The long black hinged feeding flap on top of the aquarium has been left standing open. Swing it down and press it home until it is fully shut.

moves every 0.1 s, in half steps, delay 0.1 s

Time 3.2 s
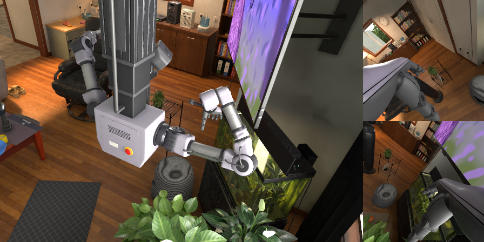C537 R553691511500600500544500590096t515488623i526605624m505606625r484606622l460602603e588689440 L428686678500600500456500410096t515512623i526395624m505394625r484394622l460398603e383638584

hold
L505506497497504497500t500497501i500503501m500504500r500504500l501503501
L511518490492508492500t500493501i499507501m500507500r501507500l501505503
L514528485489512485500t500490501i499510501m500510500r501510500l501507503
L516532483488516481500t500490500i499510500m500510500r501510500l501506503
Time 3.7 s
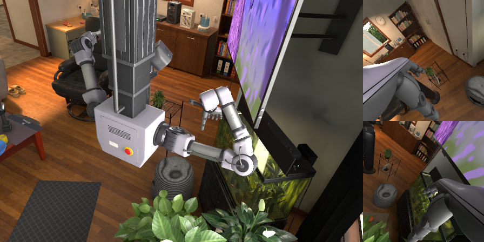C537 R553691511500600500544500590096t515488623i526605624m505606625r484606622l460602603e588689440 L430689676506600495451498413088t515505624i525403626m505401625r485401622l461403606e381640585

L514532483489520477500t500490500i499509500m500511500r501510500l501505502
L510530484490520473500t500490500i499510500m500511500r501510500l501506502
L505526489495516470500t500489500i499510500m500511500r501511500l502508502
L498524493500514467500t500495500i500503500m500505500r500505500l502509501
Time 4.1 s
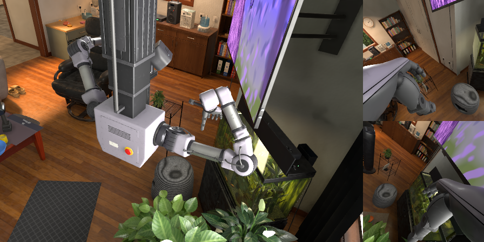C537 R553691511500600500544500590096t515488623i526605624m505606625r484606622l460602603e588689440 L433695672524596487440504420061t515492624i524415626m505415625r486415622l463412609e374646587

L490520498506512468500t500496500i500503500m500504500r500505500l501507501
L483518502510510467500t500496500m500501500l501504500
L475518508514504468500t501484498i499509499m500504499r500502500
L469520511518500469500t500499500i500501500m500501500
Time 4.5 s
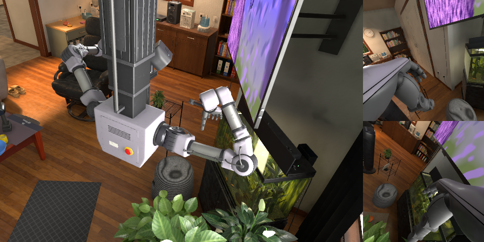C537 R553691511500600500544500590096t515488623i526605624m505606625r484606622l460602603e588689440 L432699673542590489437521426053t515487624i524418626m505418625r486419622l465419609e366653587

L464520514521496472500i500499500
L461522517523494475500
L459526517524490477500
L456530518526484479500
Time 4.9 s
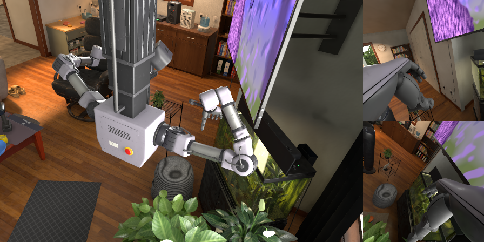C537 R553691511500600500544500590096t515488623i526605624m505606625r484606622l460602603e588689441 L423704677561578508448548430052t515487624i524419626m505419625r486419622l465419609e350671583

L459536517525482483500
L461540517524480487500
L463544516523476489500
L470550515524474494500
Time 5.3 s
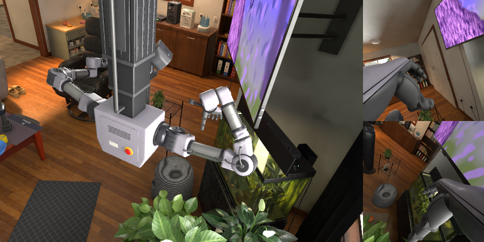C537 R553691511500600500544500590096t515488623i526605624m505606625r484606622l460602603e588689440 L414712682566568531464565433052t515487624i524419626m505419625r486419622l465419609e340692578

L482554514523472497500
L493558511520470501500
L511556507516470504500
L530548505513472507500
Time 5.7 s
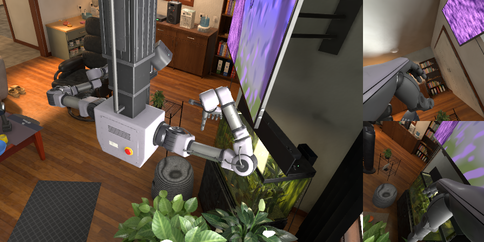C537 R553691511500600500544500590096t515488623i526605624m505606625r484606622l460602603e588689440 L412722685558562552477574437052t515487624i524419626m505419625r486419622l465419609e339715574

L547536503510476511500
L560524498507480512500
L572512493505482514500
L577498488503484513500
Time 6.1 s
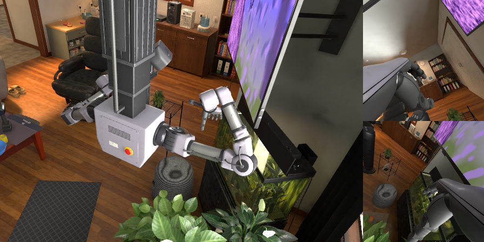C537 R553691511500600500544500590096t515488623i526605624m505606625r484606622l460602603e588689440 L424729685542563566482577438052t515487624i524419626m505419625r486419622l465419609e362754575

L583482479501488515500
L585470471499492514500
L582462466497496514500
L575458463495498513500
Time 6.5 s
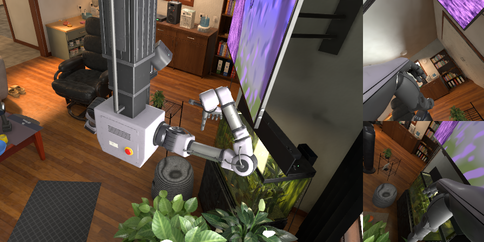C537 R553691511500600500544500590096t515488623i526605624m505606625r484606622l460602603e588689440 L442724679531567568478574437052t515487624i524419626m505419625r486419622l465419609e395768581

L563460462495500511500
L552464463496502507500
L531478475497502505500
L513490491
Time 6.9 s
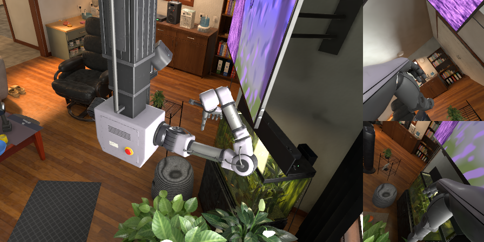C537 R553691511500600500544500590096t515488623i526605624m505606625r484606622l460602603e588689440 L453717672527570566474572435052t515487624i524419626m505419625r486419622l465419609e416769584

hold
hold
hold
B500499497
B499497490
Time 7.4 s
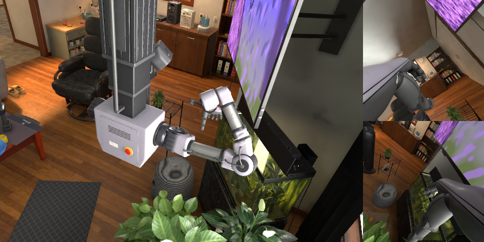C537 R553691511500600500544500590096t515488623i526605624m505606625r484606622l460602603e588689440 L453716672527571566473571435052t515487624i524419626m505419625r486419622l465419609e420768584

B497494480
B496491470
B495488461
B494485452
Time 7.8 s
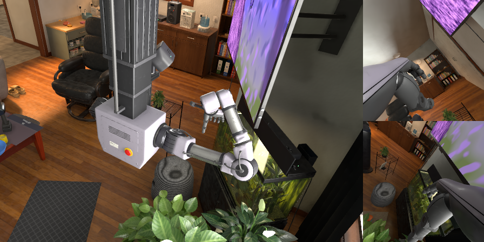C537 R556691501500600500550500587096t515488623i526605624m505606625r484606622l460602603e585689426 L468716669531571564468571437052t515487624i524419626m505419625r486419622l465419609e430768584

B493483444
B491481438
B490479431
B490478427
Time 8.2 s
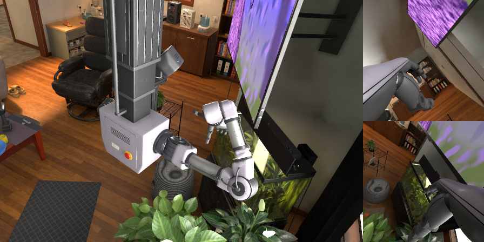C537 R560691478500600500564500576096t515488623i526605624m505606625r484606622l460602603e575689397 L503716659542571557458571443052t515487624i524419626m505419625r486419622l465419609e452768581

B489476422
B489476422
B489476420
L498500500 B489476421
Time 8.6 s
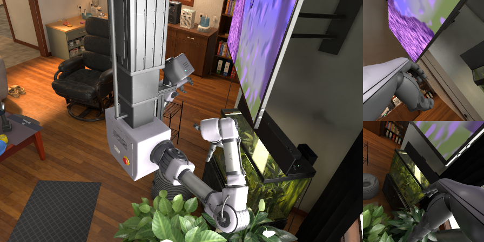C537 R559691445500600500581500559096t515488623i526605624m505606625r484606622l460602603e555689363 L546716634554571546446571455052t515487624i524419626m505419625r486419622l465419609e479768571

B489477422
B489478425
B490478428
B491480434
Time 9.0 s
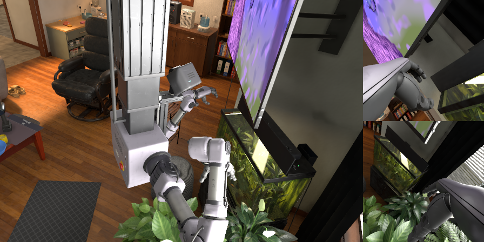C537 R551691415500600500592500539096t515488623i526605624m505606625r484606622l460602603e528689336 L582716602563571532437571469052t515487624i524419626m505419625r486419622l465419609e501768556

B492482440
B493484447
B494486456
B496489466
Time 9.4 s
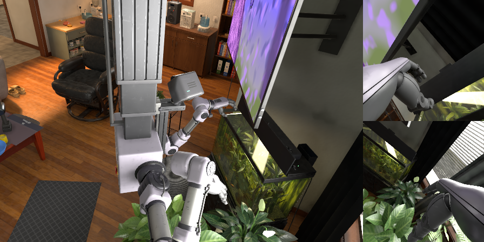C537 R541691395500600500597500524096t515488623i526605624m505606625r484606622l460602603e510689324 L601716575567571522433571479052t515487624i524419626m505419625r486419622l465419609e513768545

B497492475
B498496484
hold
hold
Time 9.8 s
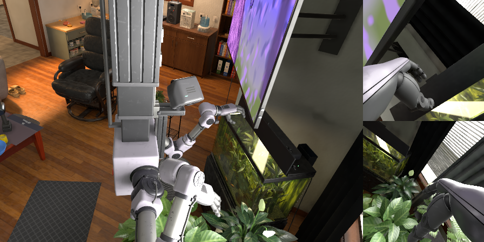C537 R535691386500600500599500516096t515488623i526605624m505606625r484606622l460602603e498689317 L610716560569571516431571485052t515487624i524419626m505419625r486419622l465419609e519768537

hold
hold
L506500501
L536500511
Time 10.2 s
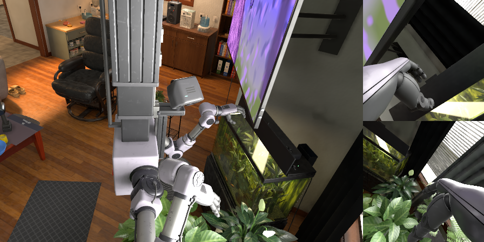C537 R535691386500600500599500516096t515488623i526605624m505606625r484606622l460602603e498689317 L610716560569571516431571485052t515487624i524419626m505419625r486419622l465419609e519768538

L569500519
L585500523
L591502524
L589504524500500502500
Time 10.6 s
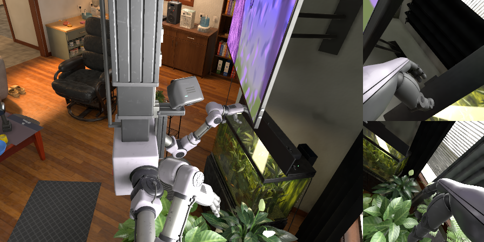C537 R535691386500600500599500516096t515488623i526605624m505606625r484606622l460602603e498689317 L622716564569571515431571485052t515487624i524419626m505419625r486419622l465419609e525763537

L589506524499500504500
L587508521499498506500
L580512517498498508500
L570520515497500512500
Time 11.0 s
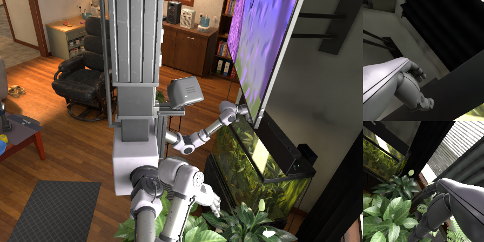C537 R535691386500600500599500516096t515488623i526605624m505606625r484606622l460602603e498689317 L644718569566574514428567484052t515487624i524419626m505419625r486419622l465419609e539749535

L558526514499500514500
L541536510499498514500
L520540503497498512500t500498500i500502500m500502500r500502500l500502500
L499534498498500508500t500495500i500505500m500505500r500505500l501505500
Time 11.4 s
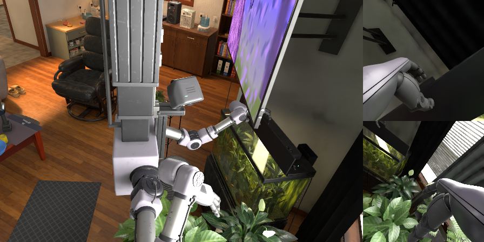C537 R535691386500600500599500516096t515488623i526605624m505606625r484606622l460602603e498689317 L654725572558581513421559482052t515487624i524419626m505419625r486419622l465419609e544742535

L484518496t500491500i499508500m500508500r501508500l502508500
L474506496500500498500t500490500m500505500r500505500l500501500
L467500492501500496500t500496500i499506500m500505500r500505500
L459498490501500496500t500497500i500505500m500505500r500505500l499497500
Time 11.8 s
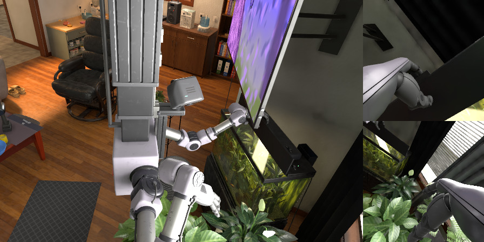C537 R535691386500600500599500516096t515488623i526605624m505606625r484606622l460602603e498689317 L650728571557581513421558482035t515477624i523427626m505427625r487426622l466423609e540747535

L451500488501500496500t500496499i500503499m500502499l500501500
L445508489501500494500t501486497i499507498m500503499r500505500
L447514489502500492500t502476493i499513497m500506498r500501500
L449524490502500492500l500502500
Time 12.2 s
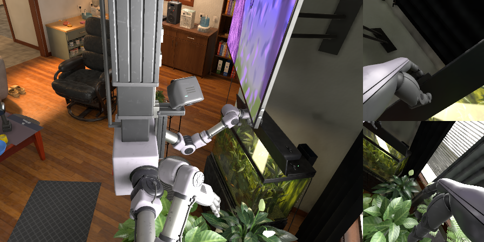C537 R535691386500600500599500516096t515488623i526605624m505606625r484606622l460602603e498689317 L641729569560579514423561483025t516472623i522432625m505430625r487431622l466423609e534755535

L453532489500500492500t499512503i500495501m500499501l501507500
L459540490500500492500t498520505i501491502
L461546491502502492500t498520504i501491502
L467550492502502492500t499506501i500497501
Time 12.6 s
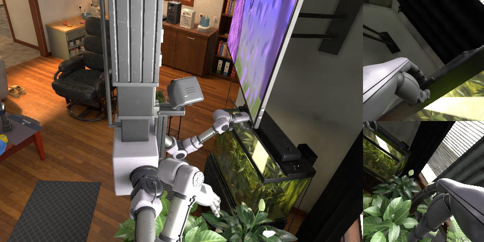C537 R535691386500600500599500516096t515488623i526605624m505606625r484606622l460602603e498689317 L630736566565574515428567483027t515474624i522432625m505432625r487431622l467429609e520768535

L474550496501500494500t500499500i500501500
L480550497501500496500
L483548496501500496500
L481542495
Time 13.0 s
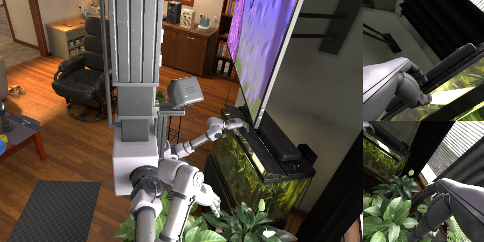C537 R535691386500600500599500516096t515488623i526605624m505606625r484606622l460602603e498689317 L624747565568571515430570485030t515476625i522431626m505432625r487431622l467430609e509775533

L479536495t500499500
L481532495
L484528496
L492526498
